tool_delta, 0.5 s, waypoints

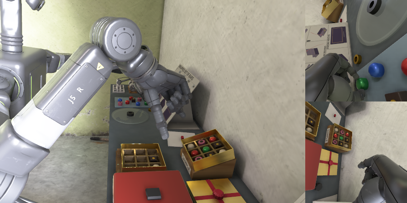R 66 214 451, 48 85 -22, 42 0 91, 72, tips 15 -12 123, 16 105 124, 6 44 75, -10 40 66, -21 39 60. L 3 510 1353, 44 88 17, -41 3 91, 13, tips 15 -27 124, 15 -66 125, 6 -44 74, -10 -40 66, -22 -39 59. Base. Camera 542, 3 35 94, 100 -8 0

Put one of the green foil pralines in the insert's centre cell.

R500500500500500500499t500500500i500500500m500499500r500500500l499500501 L490496477501500502487t500493499i501507499m500500496r500500496l501500497 B500500500
